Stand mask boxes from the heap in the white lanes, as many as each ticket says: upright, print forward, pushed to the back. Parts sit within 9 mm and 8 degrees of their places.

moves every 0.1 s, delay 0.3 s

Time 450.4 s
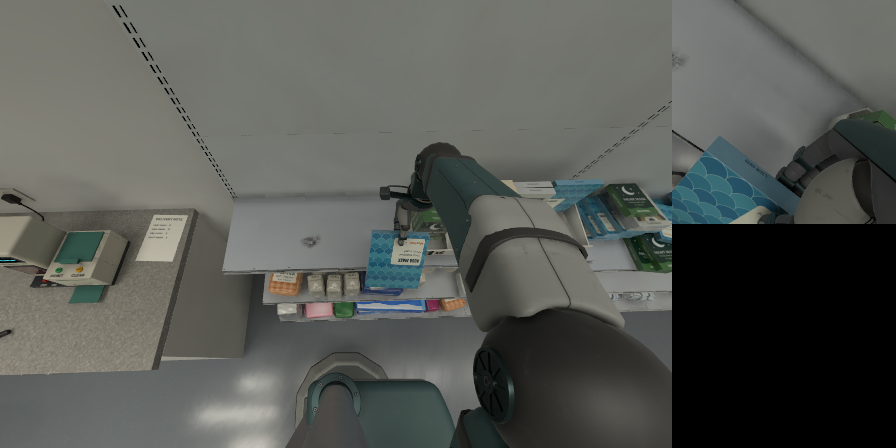C562 R536646316494579440508561579013t515534624i521561625m504563624e533547244 E590562

R473542522497493500500t502513495i499490496
R484543525498496500500t502513496
R494542527i499491497m500498499
R500539525
R501534520t500512496
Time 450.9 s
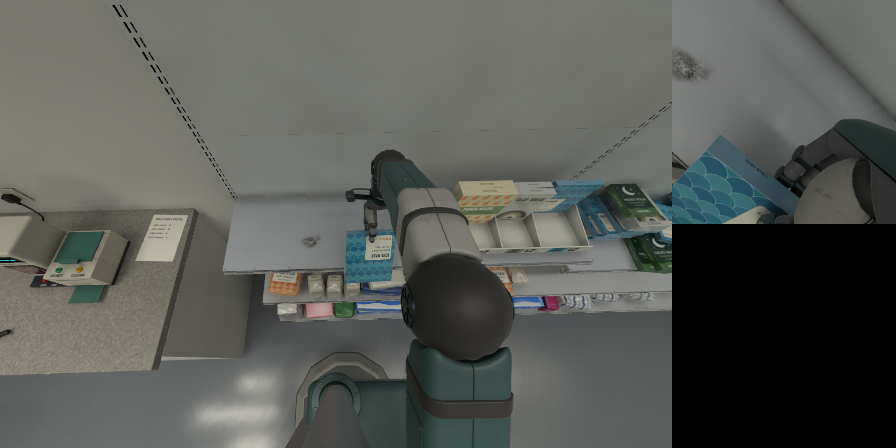C562 R521669329503574433497567574014t516533624i522561625m504564625e526571263 E590562

R500527514i499489496
R500522508i499488496
R501513504t500511497
hold
hold
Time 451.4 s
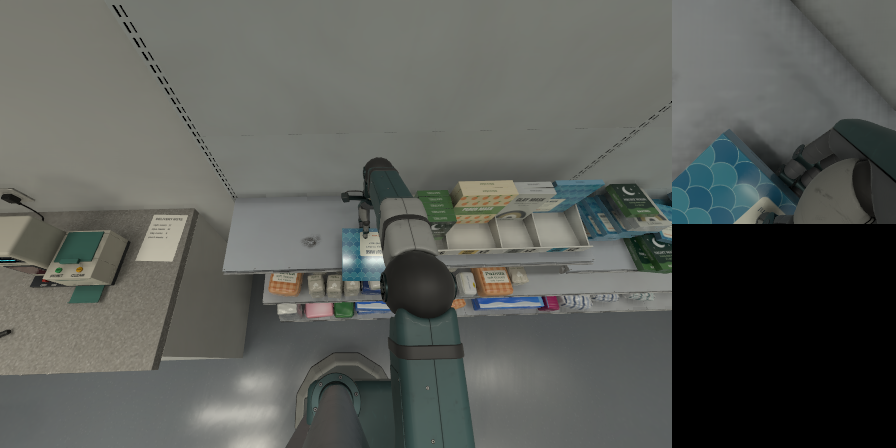C562 R520686339503574432497568573016t516534623i522564626m503566625e525592272 E590562

hold
R500502503502499500500t500506498i499494498m500498499
R500502505t500501500i500499500m500500501
R501502508t500498500i500502500m500502500
R501502511t500497500i500504500m500504500
